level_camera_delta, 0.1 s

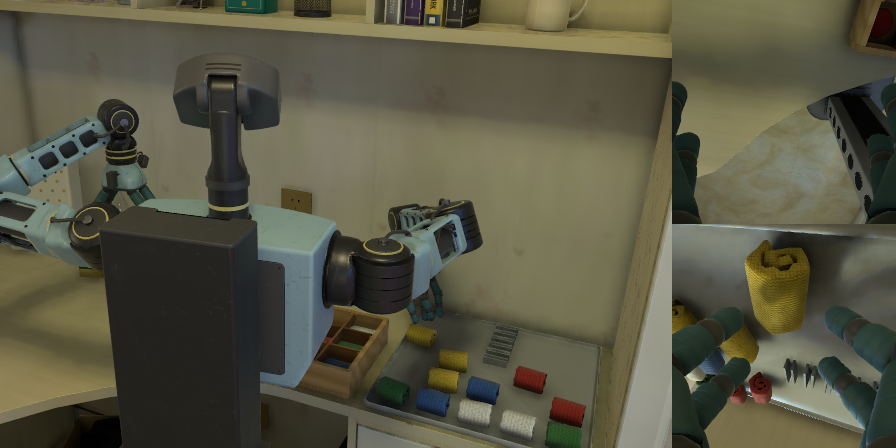R 225 736 1320, 23 85 -47, 45 34 83, 47, tips 19 -31 131, 19 32 131, -19 31 131, -19 -31 131. L -417 519 1284, 0 100 0, 97 0 -26, 112, tips 19 66 131, 19 -66 131, -19 -66 131, -19 66 131. Base. Camera 808, 1 37 93, 100 -3 0

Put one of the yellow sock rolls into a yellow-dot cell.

R506521488500500500501t500500500i500500500m500500500r500500500 L500500500500500500500 B500500500
